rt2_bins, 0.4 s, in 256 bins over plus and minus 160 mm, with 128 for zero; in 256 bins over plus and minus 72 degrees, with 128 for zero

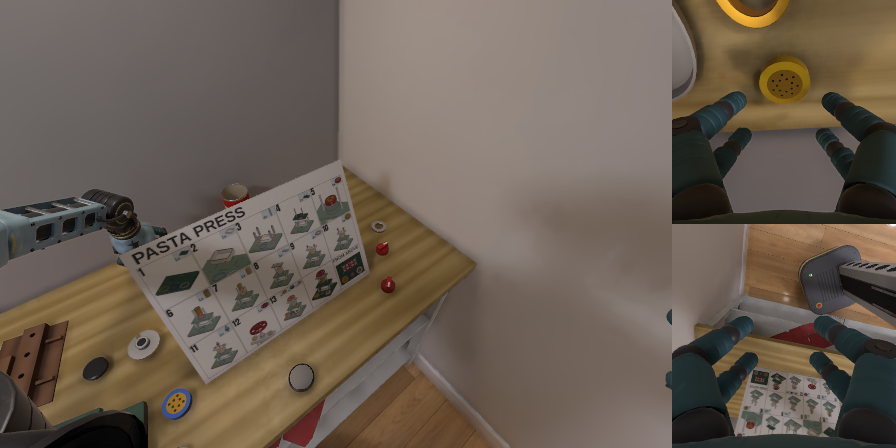R 300 -238 426, 0 -1 -100, -93 36 0, 50, tips 19 -33 131, 19 33 131, -19 32 131, -19 -33 131. L 450 638 56, 19 23 -95, -76 65 0, 62, tips 19 39 131, 19 -39 131, -19 -39 131, -19 39 131. Base. Head 17 46. Camera 130 25 668, 66 20 -72, 29 -96 0

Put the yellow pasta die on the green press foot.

0 128 128 128 128 128 128 141 128 128 128 128 128 128 128 128 128 128 128 128 127 128 119 128 128 128 112 128 128 128 128 128 128 128 128 128 128 128 128 128 128 128 128 128
